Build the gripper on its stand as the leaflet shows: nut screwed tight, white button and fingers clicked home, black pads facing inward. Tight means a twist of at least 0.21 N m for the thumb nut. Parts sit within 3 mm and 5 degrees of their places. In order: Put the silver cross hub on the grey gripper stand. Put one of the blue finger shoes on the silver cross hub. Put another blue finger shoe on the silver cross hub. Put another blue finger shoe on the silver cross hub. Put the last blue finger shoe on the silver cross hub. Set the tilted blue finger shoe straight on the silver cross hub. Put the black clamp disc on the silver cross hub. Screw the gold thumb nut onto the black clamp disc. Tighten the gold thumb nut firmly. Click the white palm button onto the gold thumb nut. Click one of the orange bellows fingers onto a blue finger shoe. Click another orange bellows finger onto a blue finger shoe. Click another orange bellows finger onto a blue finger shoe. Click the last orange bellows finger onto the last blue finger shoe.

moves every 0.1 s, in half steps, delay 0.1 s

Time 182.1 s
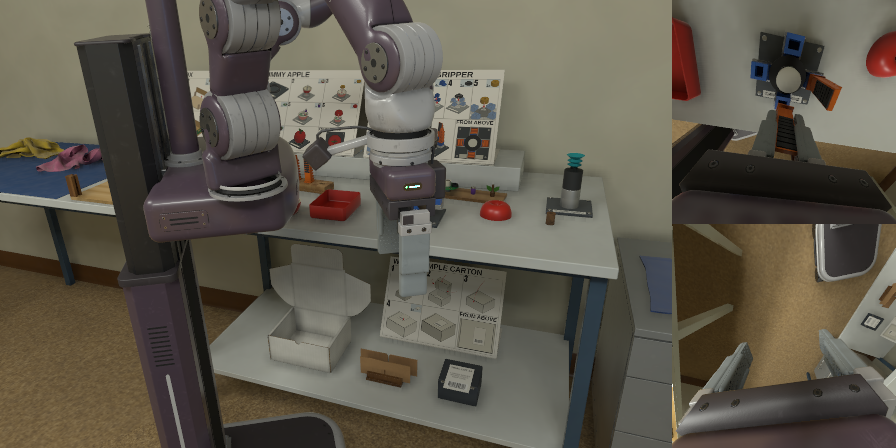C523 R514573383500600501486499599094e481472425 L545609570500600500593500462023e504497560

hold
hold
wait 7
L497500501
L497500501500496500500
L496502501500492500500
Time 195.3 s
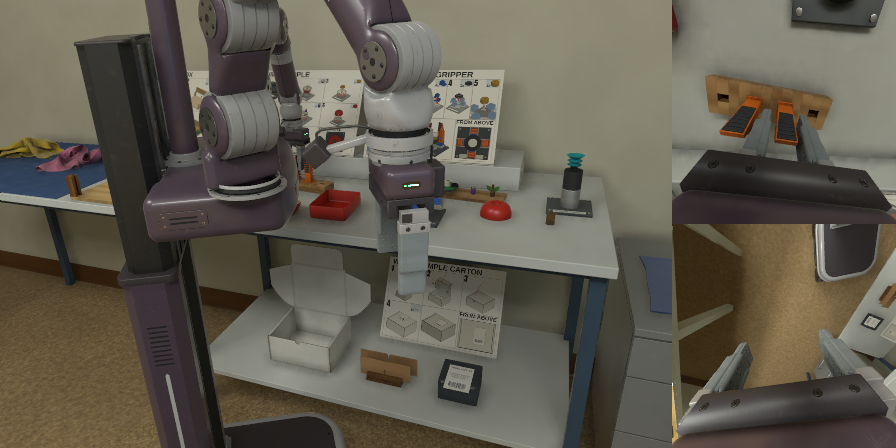C523 R514573383500600501486499599094e481472425 L460626659500600500413500549036e454514617

L498504499
hold
hold
L501498498500500500464
hold
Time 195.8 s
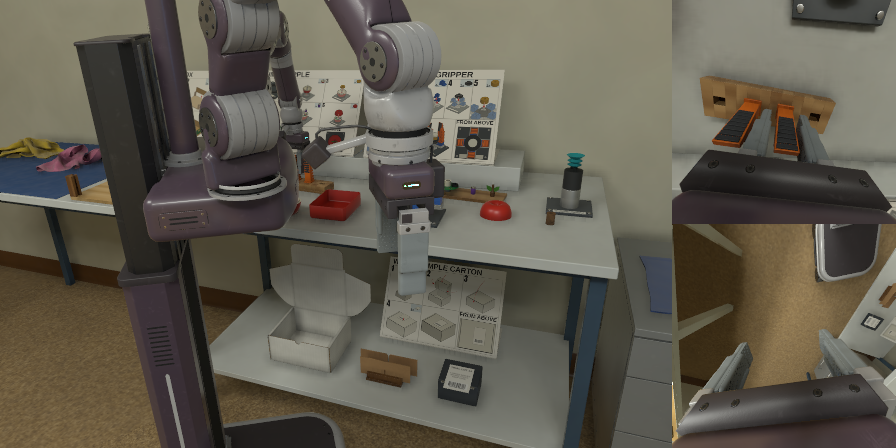C523 R514573383500600501486499599094e481472425 L460627659500600500413500549034e454515617

hold
hold
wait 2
L500488500
L500474500
L499446497
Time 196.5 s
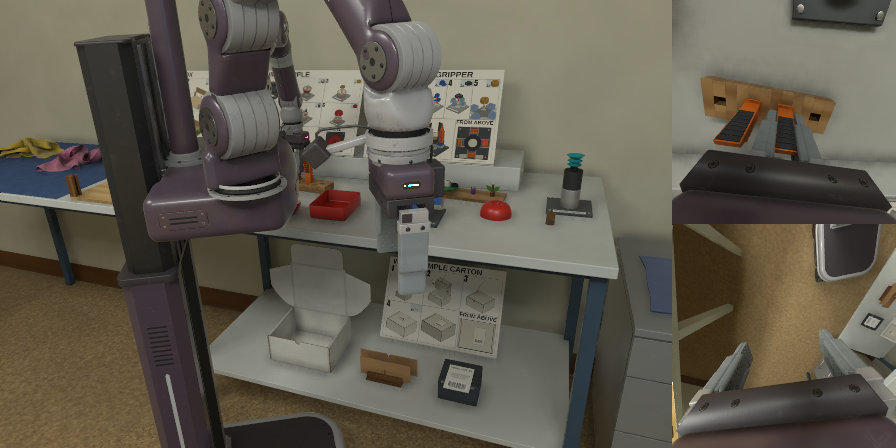C523 R514573383500600501486499599094e481472425 L460625659500600500413500549023e454513616

L499420497
L501398496
L509392492
L528396480
L549408466497498501500
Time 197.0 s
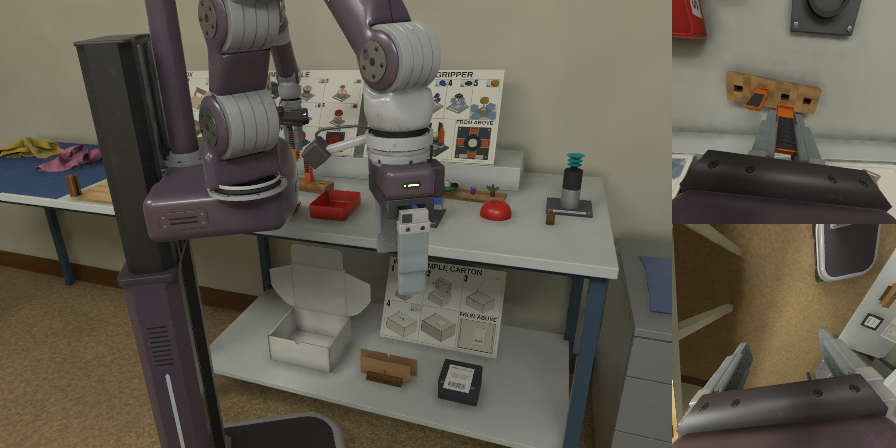C523 R514573383500600501486499599094e481472425 L463600657500600501413499549023e455495606

L572438448498496499500
L591468436498496499500
L602494429498496499500
L603510427
L605518426499496497500
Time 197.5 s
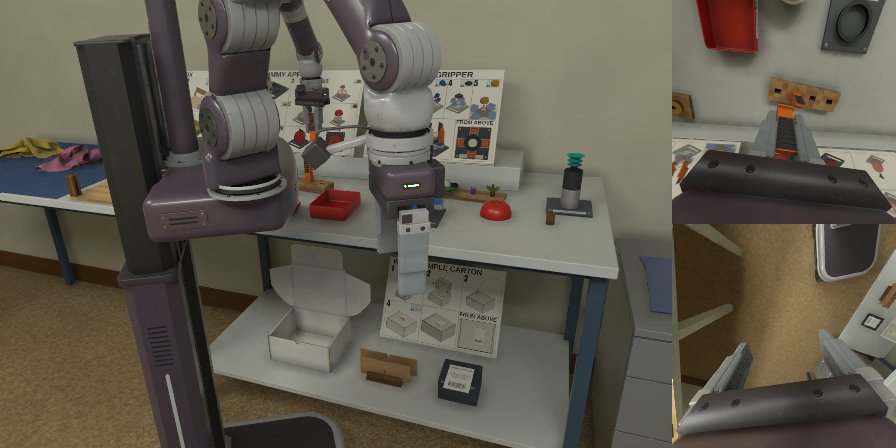C523 R514573383500600501486499599094e481472425 L486593641499600501411499546023e466487595

L603520427499496497500
L603520427499496497500
L603520427499496497500
L605522426499496497500
L605522426499496497500
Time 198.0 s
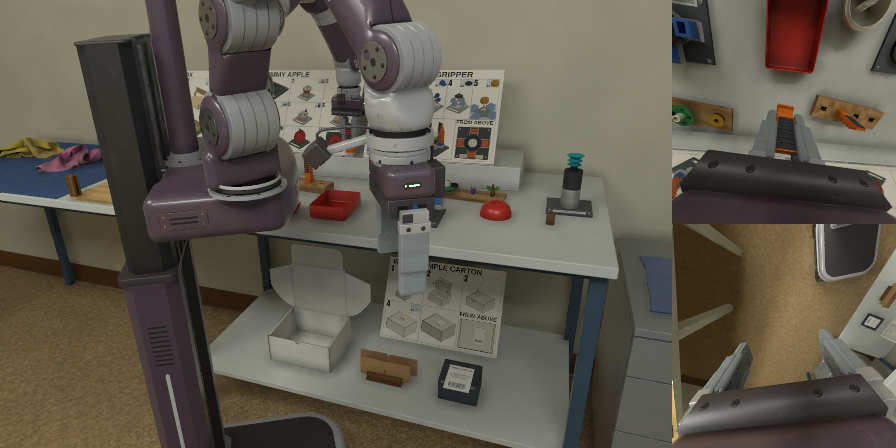C523 R514573383500600501486499599094e481472425 L513598621499600501410499543023e482490587

L603522425
L603522427499496497500
L603522425499496497500
L603522427499496497500
L597522431
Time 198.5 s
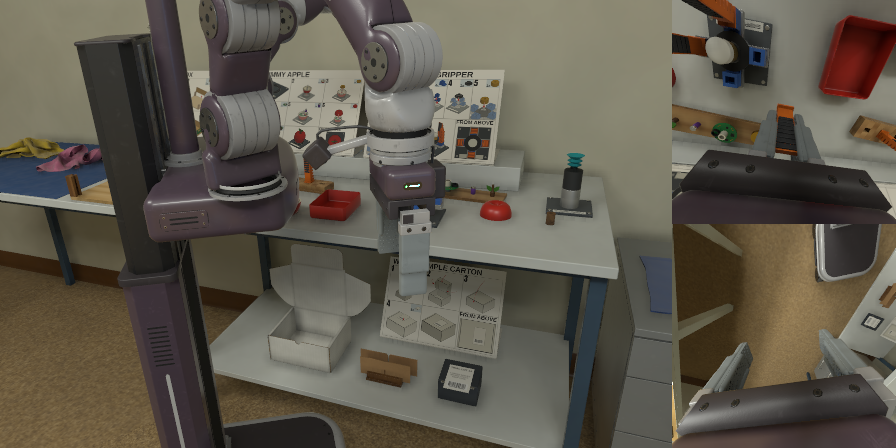C523 R514573383500600501486499599094e481472425 L541605602499600501408499539023e499498577

L584524440499496497500
L556520460
L529516478
L509508492
L503502499
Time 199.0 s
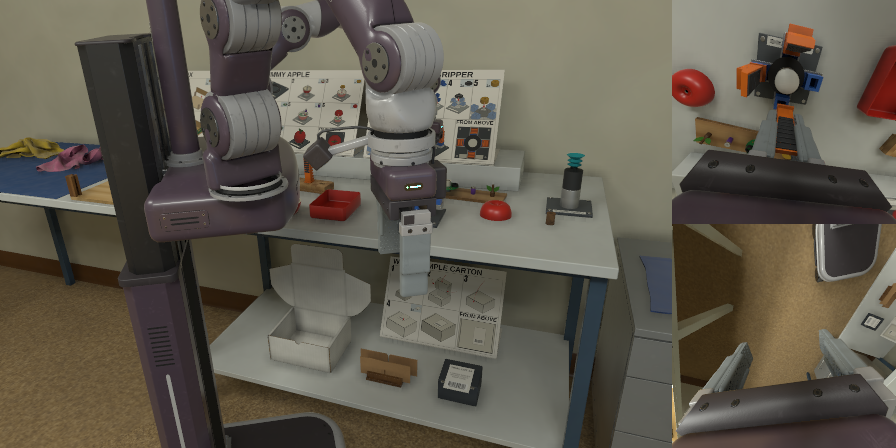C523 R514573383500600501486499599094e481472425 L554609592499600500407499538023e507505573

hold
hold
L498498499
hold
hold
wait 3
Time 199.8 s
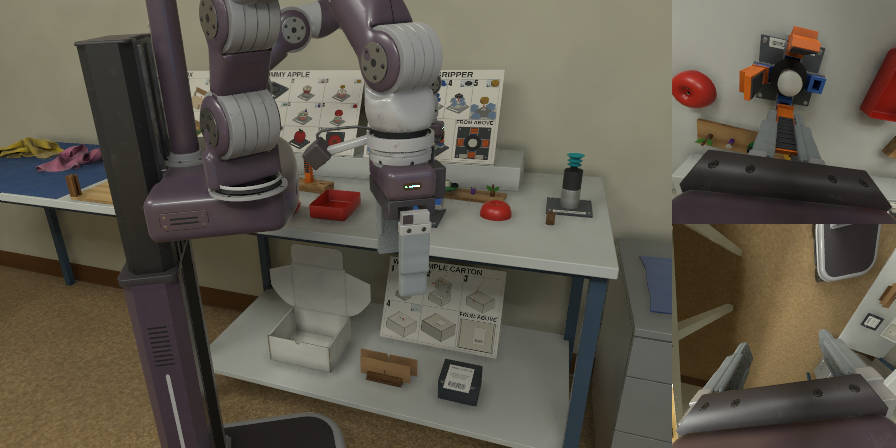C523 R514573383500600501486499599094e481472425 L554609592500600500407500538023e507505573

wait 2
L499500502500498500500
L499504502500496500500
L497508501500496500500
L497510501501496498500
L497510501
L497508501
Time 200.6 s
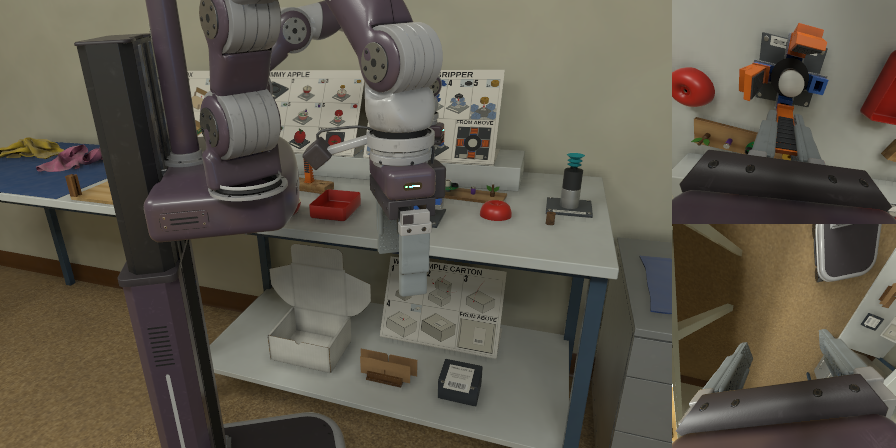C523 R514573383500600501486499599094e481472425 L554611592500600500406500535023e508506573

L497508501
L498508499
L498510499
L498510499
L497512501
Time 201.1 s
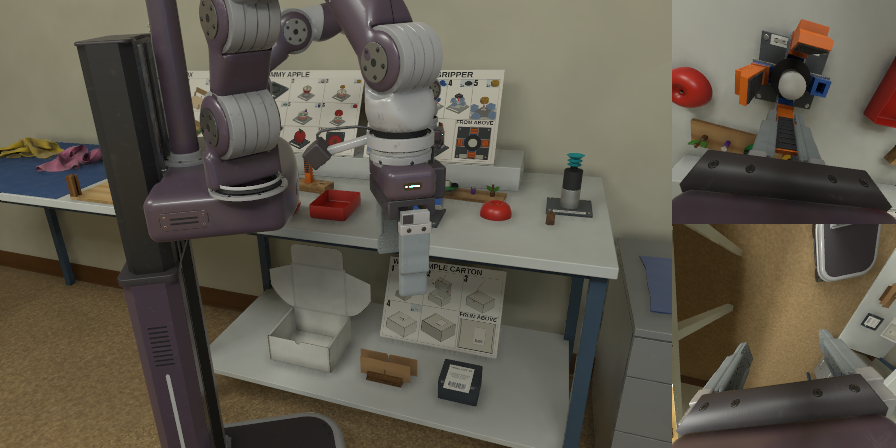C523 R514573383500600501486499599094e481472425 L554615592500600500406500535023e508508573

L497510501
L497510501
L497510501
L497514501
L497518501
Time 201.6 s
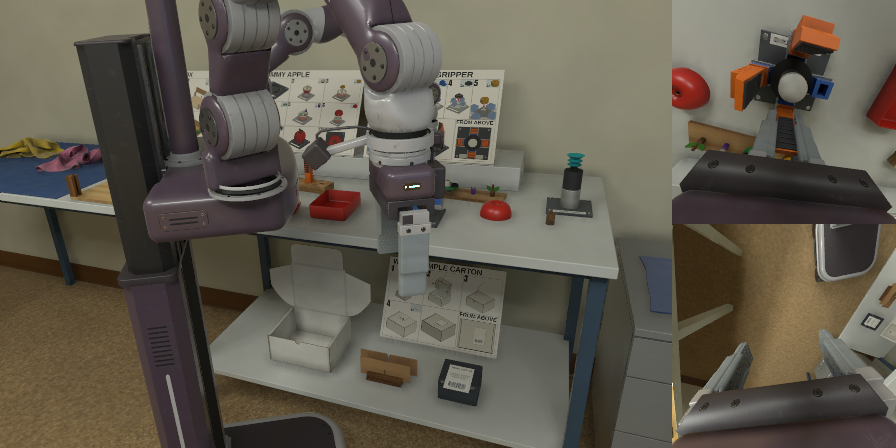C523 R514573383500600501486499599094e481472425 L554616592501600500406500535023e509510574

L497522501
L497524501
L499502502
hold
hold
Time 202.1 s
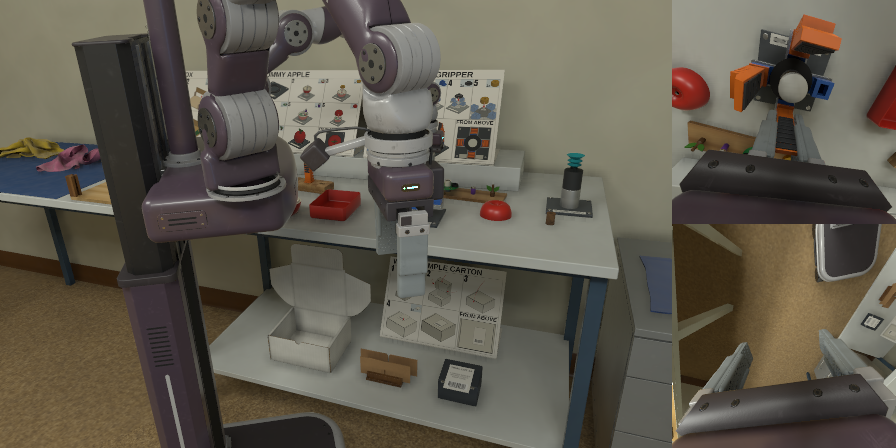C523 R514574383500600501486499599094e481472425 L554616592500600500406500535023e509510574

hold
hold
hold
L497498501
L497494501
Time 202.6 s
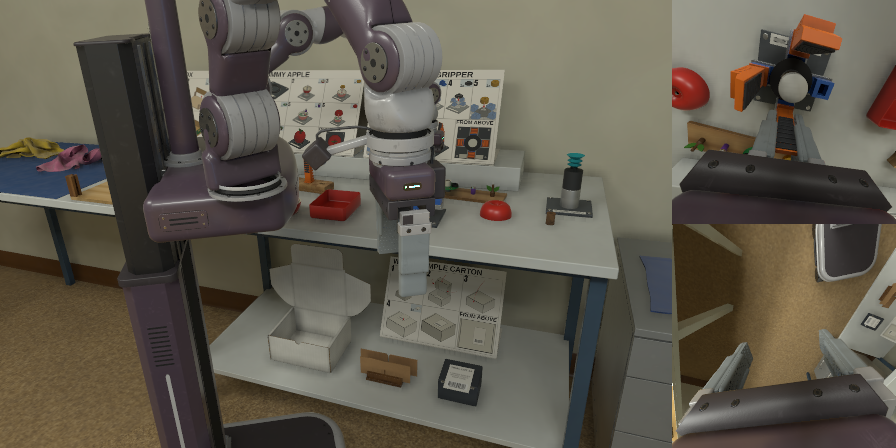C523 R514573383500600501486499599094e481472425 L554616592500600500406500535023e509509574

hold
hold
hold
L497498501
hold
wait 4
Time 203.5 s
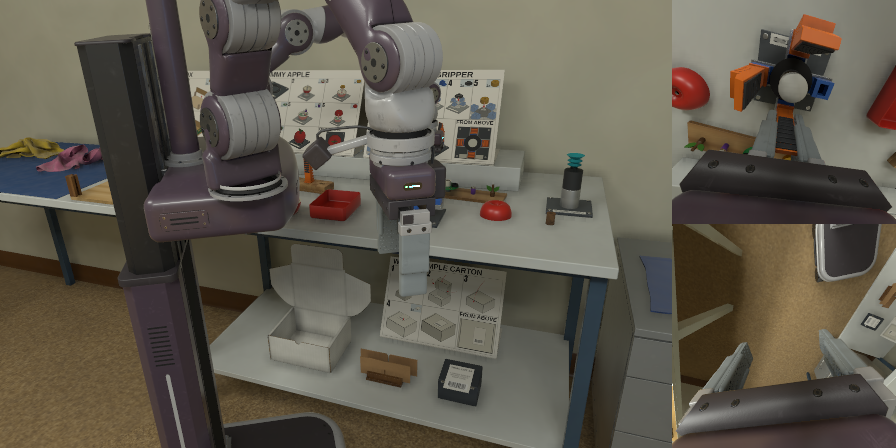C523 R514573383500600501486499599094e481472425 L554616592500600500406500535023e509509574

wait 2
L497498501500500500513
L497496501
hold
L497496501
L498494499
L498478499
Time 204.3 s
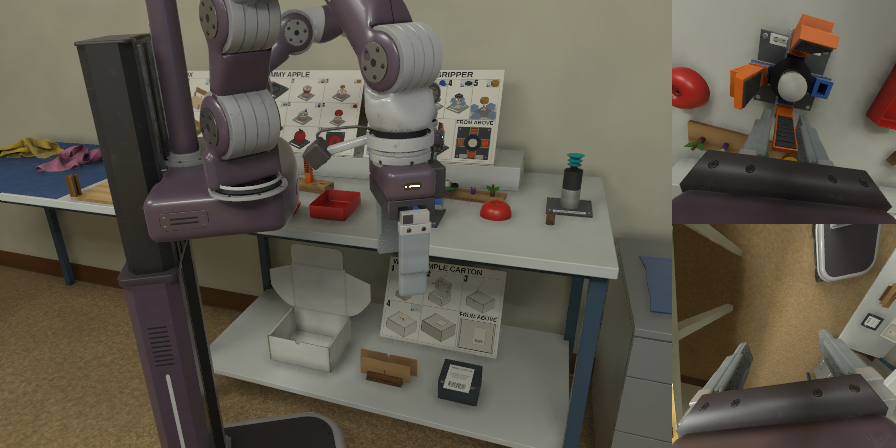C523 R514573383500600501486499599094e481472425 L554615592500600500406500535036e509509574

L498454499
L497422501
L494404504
L478406516
L456428531499502502500
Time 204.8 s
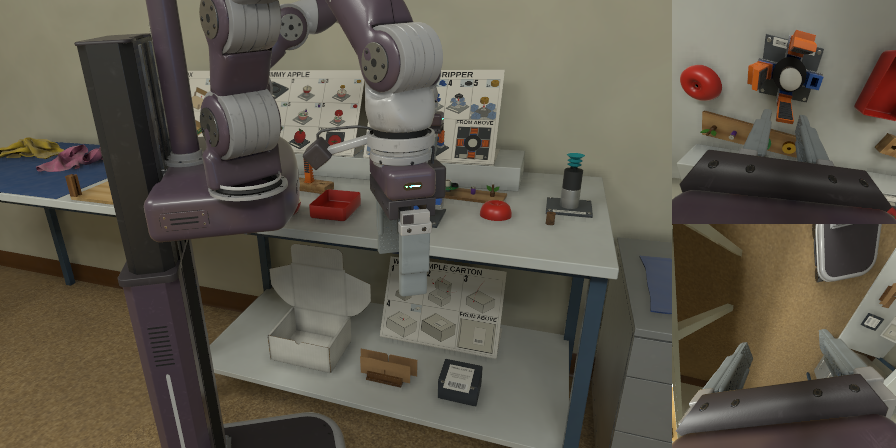C523 R514573383500600501486499599094e481472425 L553598593501600500406501535036e502496572

L425462553499504502500
L403490569499506502500
L395508574499506502500
L394514576499504502500
L392518576501504503500
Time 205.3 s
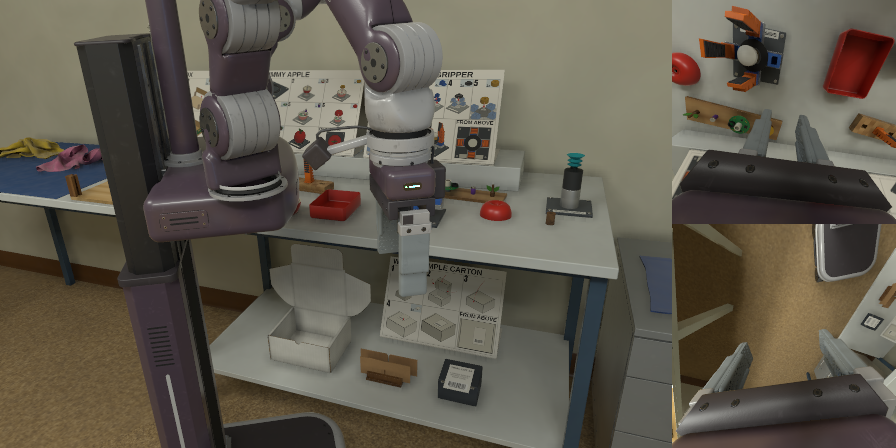C523 R514573383500600501486499599094e481472425 L529593611501600500408501539036e488489580

L392518576501506503500
L391518573501506503500
L393518574502506501500
L390518575502506501500
L390520575499504502500
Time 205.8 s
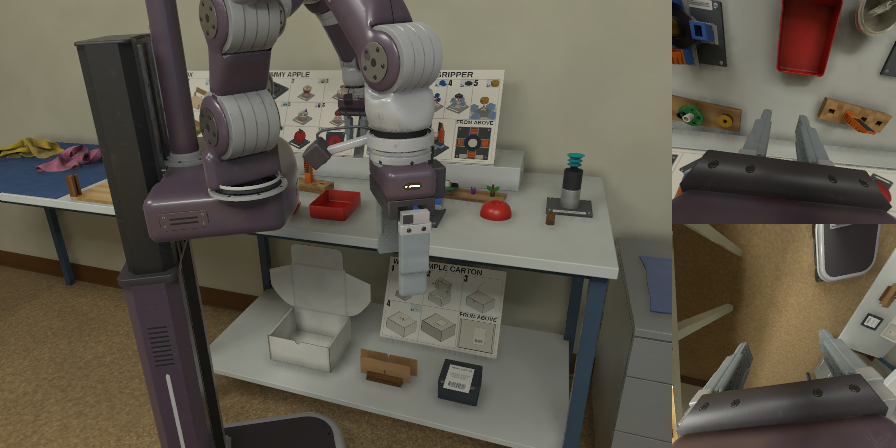C523 R514573383500600501486499599094e481472425 L501598631501600500410501544036e475489592

L392518576499504502500
L393520574501506503500
L396522571501506503500
L409522562501504503500
L437520544
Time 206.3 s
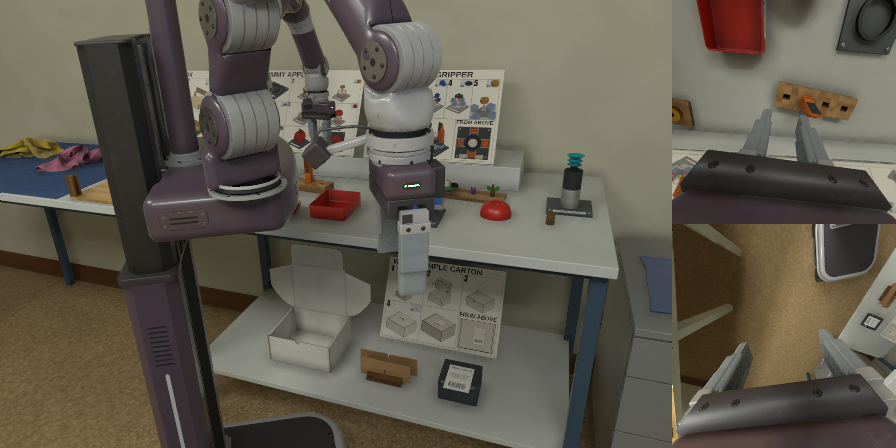C523 R514573383500600501486499599094e481472425 L475603649500600499412501548036e462496604

L465518524504502501500
L484510509
L493504502
hold
hold
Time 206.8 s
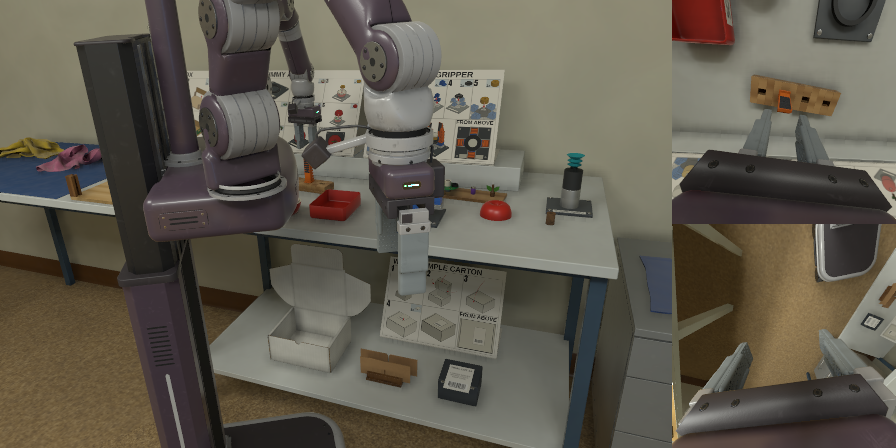C523 R514573383500600501486499599094e481472425 L471606653500600500413500549036e460498607

L498500499
L498508499
L498520499
L500538500
L499552502
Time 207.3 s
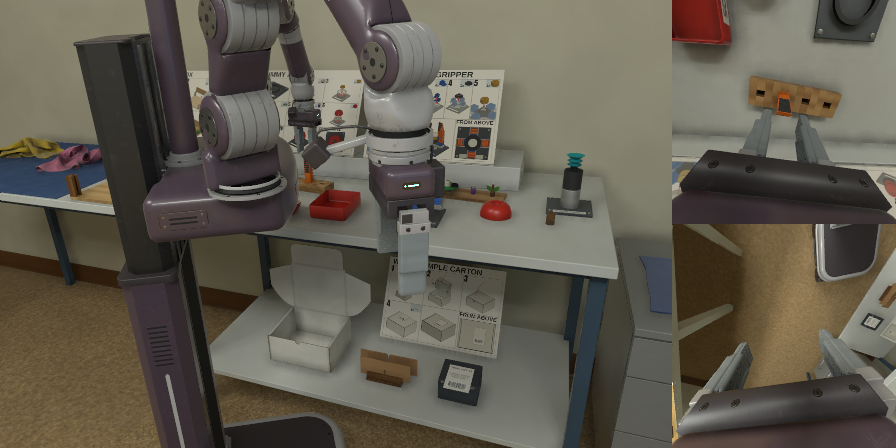C523 R514573383500600501486499599094e481472425 L471612653500600500413500549036e460501609

L498560499
L499558497
L499548497500500500500
L500538500
L500524500
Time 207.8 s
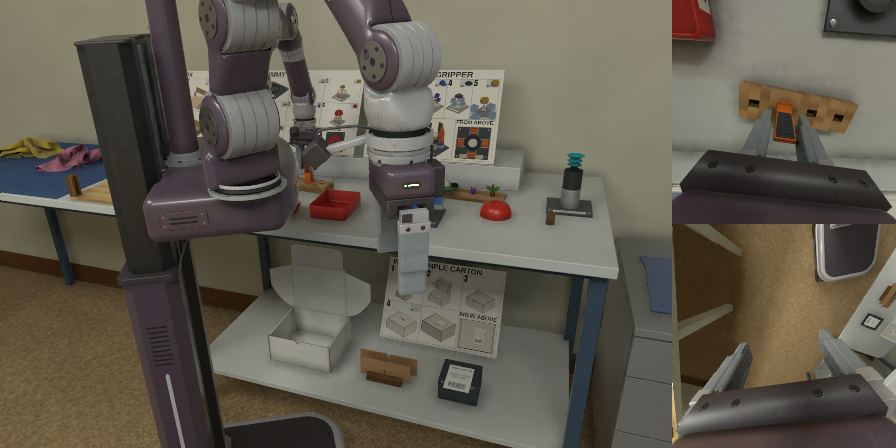C523 R514573383500600501486499599094e481472425 L470625653499600500413500549036e461512614

L500512500
hold
hold
L499498497501500498464
hold
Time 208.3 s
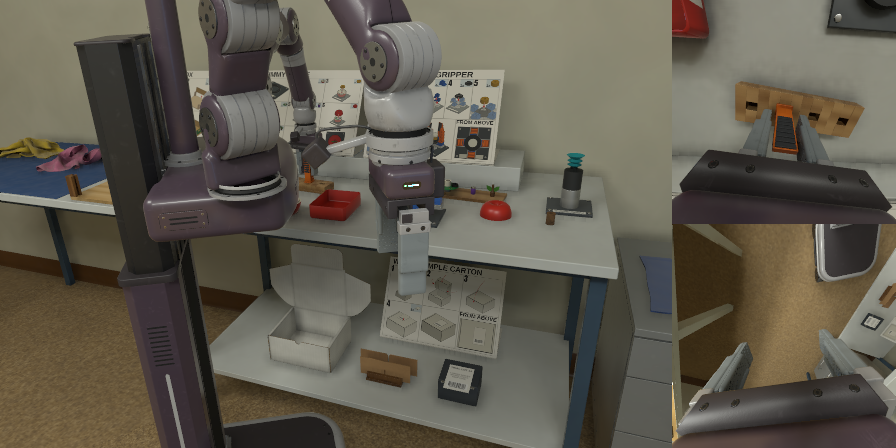C523 R514573383500600501486499599094e481472425 L471627653500600500413500549025e461513614

L499498497500500500500
hold
hold
hold
L500490500
L501476498500498500500
